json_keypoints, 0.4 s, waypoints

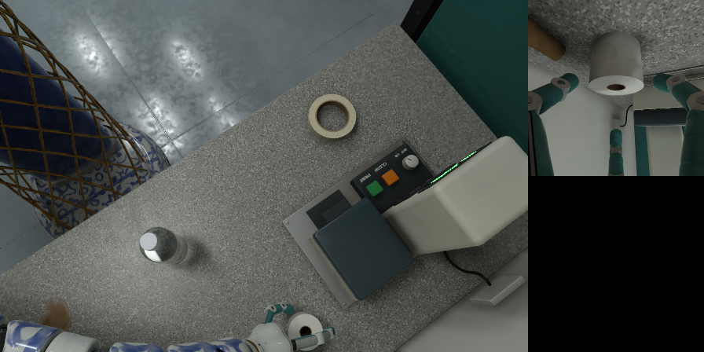R 849 355 83, 26 62 -74, -65 68 34, 96, tips 0 -57 147, 48 28 146, -48 28 146. Camera 715 348 939, -20 14 -97, 57 82 0
{"arm": {"points": [817.3, 281.6, 171.9, 886.4, 315.9, 63.1, 810.6, 395.1, 102.2], "thumb": [0.0, -56.8, 147.0], "index": [48.3, 27.9, 146.4], "middle": [-48.5, 28.0, 146.5]}}

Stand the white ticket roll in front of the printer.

{"arm": {"points": [823.3, 298.7, 150.0, 892.8, 333.2, 41.8, 817.8, 411.8, 80.0], "thumb": [0.0, -55.4, 146.9], "index": [48.3, 27.8, 146.4], "middle": [-48.4, 27.8, 146.5]}}
